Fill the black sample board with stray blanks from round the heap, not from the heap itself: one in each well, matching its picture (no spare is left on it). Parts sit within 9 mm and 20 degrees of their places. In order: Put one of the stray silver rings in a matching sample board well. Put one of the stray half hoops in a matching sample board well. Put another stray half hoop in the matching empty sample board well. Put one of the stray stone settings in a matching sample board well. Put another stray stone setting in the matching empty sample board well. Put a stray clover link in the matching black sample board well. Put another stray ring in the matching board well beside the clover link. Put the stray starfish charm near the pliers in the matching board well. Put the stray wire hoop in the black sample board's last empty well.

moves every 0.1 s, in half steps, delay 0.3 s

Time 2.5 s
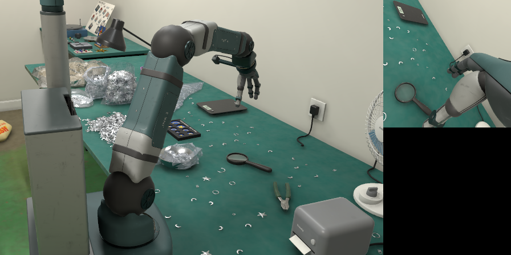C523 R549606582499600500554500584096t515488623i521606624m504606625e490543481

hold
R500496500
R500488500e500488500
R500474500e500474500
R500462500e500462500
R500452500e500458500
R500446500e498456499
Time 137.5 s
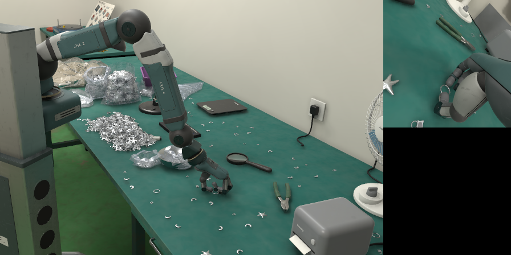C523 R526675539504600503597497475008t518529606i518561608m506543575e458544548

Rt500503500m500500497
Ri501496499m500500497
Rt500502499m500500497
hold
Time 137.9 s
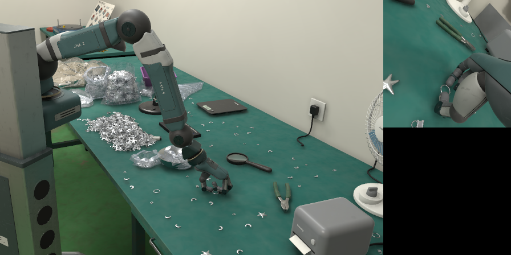C523 R526675539504600503597497475007t518530606i518562608m506543572e458544548

Rt500501499m500500497
R500502500m500500497
R500500500m500501498
R500498500
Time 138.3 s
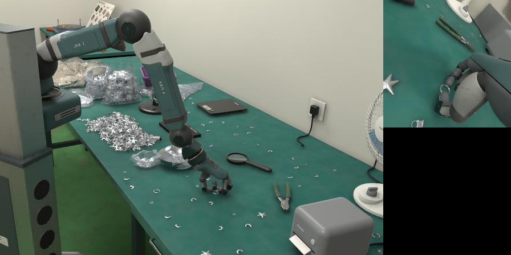C523 R526675539504600503597497475007t518531606i518562608m507543569e458544548

R500492500
R500484500t500500499i500497498
R496472505m500500501
R494458513500498500500i500497499
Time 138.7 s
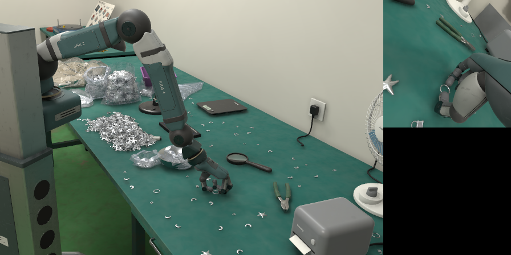C523 R526675539504600503597497475007t518530606i518562608m507544566e458544548

R488444532500494500500
R480432554499490502500
R471432575499486502500
R468440586500484500500
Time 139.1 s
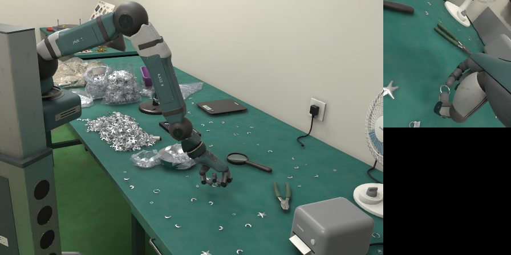C523 R525668541504600503597497476008t518530606i518561608m506544567e456539549

R465456596500482500500
R463474604499480502500
R462488608501478502500
R461496609501476502500
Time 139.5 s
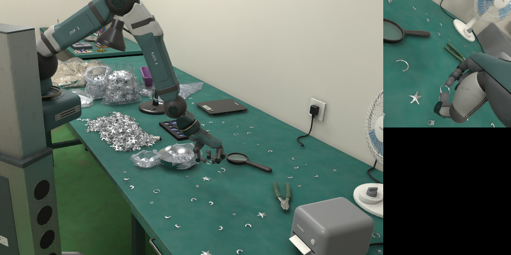C523 R519655557504600504599497487008t518530606i518561608m506544567e449526557

R461500611499476502500
R461500611500476500500
R461500611502476501500
R459500611501476502500
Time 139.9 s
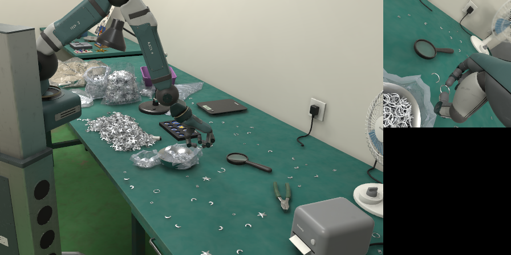C523 R511652579502600504600498503008t518530606i518561608m506544567e445520568

R459500611499474502500
R459500611500474500500
R459500611502474501500
R459500611502476501500
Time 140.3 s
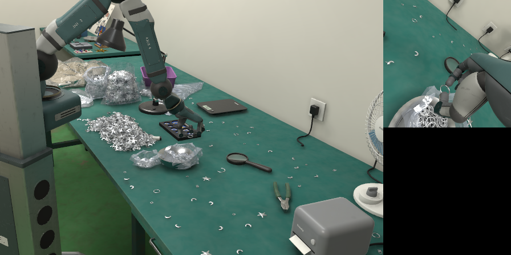C523 R503652601500600504598499521008t518530606i518561608m506544567e442519579

R459502611501476502500
R459502611499474502500
R463510610500476500500
R469524610502478501500
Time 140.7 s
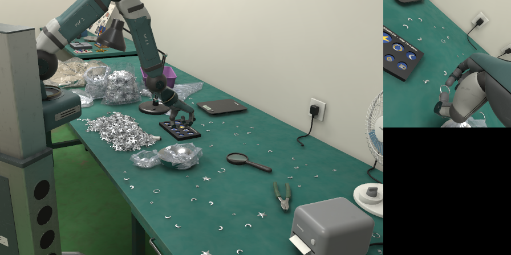C523 R495652620500600504593499537008t518530606i518561608m506544567e438519590

R477544604502480501500
R487558594500484500500
R493560579500488500500
R496550562500490500500
